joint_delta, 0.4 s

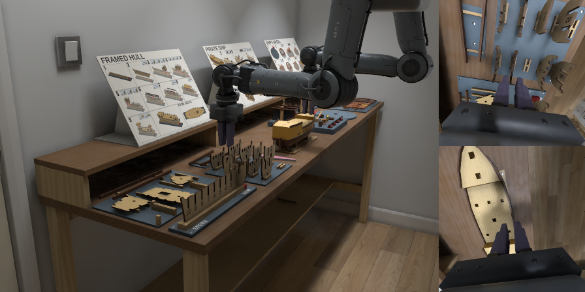R joints -22 -3 6 120 -2 -98 -94, 302 -271 942, 0 1 -100, -100 1 0, 16. L joints 0 2 -19 95 27 -95 82, 418 165 910, 0 0 -100, -100 1 0, 16. Torso joints 774. Base. Camera -215 1296 1277, 48 -83 -28, -86 -50 -1

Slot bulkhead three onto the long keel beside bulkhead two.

L499474521433491564482500 B500500500
